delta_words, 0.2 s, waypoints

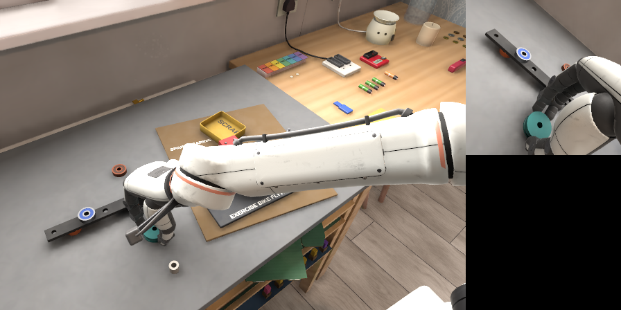R -115 615 402, -1 100 0, -67 0 74, 38, tips 21 34 177, 34 94 178, 8 94 178, -14 58 86, -30 57 77. Base. Camera 641, 5 70 71, 100 -7 0

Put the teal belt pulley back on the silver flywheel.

R right 28 up 65 away 22 tipaway 0 close 14t501518496i499492498m500492497r499501495l500502496 B500501500
